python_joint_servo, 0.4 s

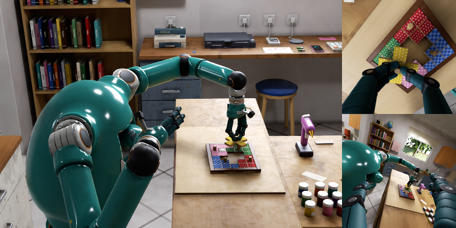R joints 39 52 33 113 145 -91 39, 298 -247 395, -13 99 -7, 89 15 42, 126, tips 0 -75 146, 12 74 147, -12 74 147. L joints 73 77 -54 103 -90 91 -83, 470 325 90, 2 0 -100, -58 -82 -1, 3, tips 0 11 145, 12 -8 146, -12 -10 147. Torso joints 466. Base. Camera 614 -1418 965, -21 89 -41, 98 22 -2
right.servo_j([0.673, 0.914, 0.580, 1.967, 2.526, -1.590, 0.679])
right.gripper.move(0.126)
right.move_thumb(0.000, -0.075, 0.146)
right.move_index(0.012, 0.074, 0.147)
right.move_middle(-0.012, 0.074, 0.147)
left.servo_j([1.274, 1.345, -0.944, 1.793, -1.563, 1.586, -1.449])
left.gripper.move(0.003)
left.move_thumb(0.000, 0.011, 0.145)
left.move_index(0.012, -0.008, 0.146)
left.move_middle(-0.012, -0.010, 0.147)
torso.move(0.466)
base.move(0.000, 0.000, 0.000)

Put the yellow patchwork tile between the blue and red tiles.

left.servo_j([1.291, 1.263, -0.958, 1.860, -1.594, 1.597, -1.802])
left.gripper.move(0.000)
left.move_thumb(0.000, 0.006, 0.143)
left.move_index(0.012, -0.005, 0.145)
left.move_middle(-0.012, -0.005, 0.145)
